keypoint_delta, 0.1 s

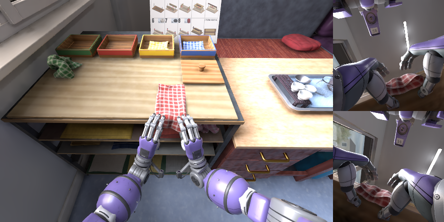R 51 442 309, -37 -26 89, 0 -96 -28, 75, tips 15 2 125, 21 90 125, 4 92 126, -12 91 121. L -19 439 310, 39 -25 89, 0 96 27, 75, tips 15 -2 125, 21 -93 126, 4 -91 125, -12 -90 121. Base. Head 0 50. Camera 435, 0 77 64, 100 0 0

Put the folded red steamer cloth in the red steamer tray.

R500491500500495498500505502t500507501i500495501m500498500r500499500 L500494500500496499500504501t500497500i500503500m500501500r500501500 E500500
